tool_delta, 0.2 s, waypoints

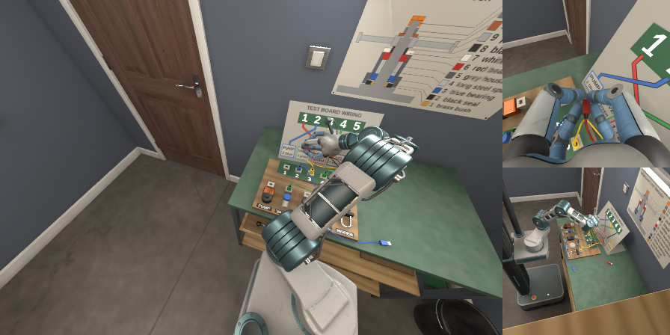R 256 545 547, -56 65 51, 81 54 22, 19, tips 0 -17 155, 14 0 154, 0 20 157, -20 0 157. Base. Head 20 52. Camera 708, 0 79 61, 100 0 0

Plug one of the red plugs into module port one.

R477437564507494493485t500499500i501500500m500494497r506500498 B500500500 E498499
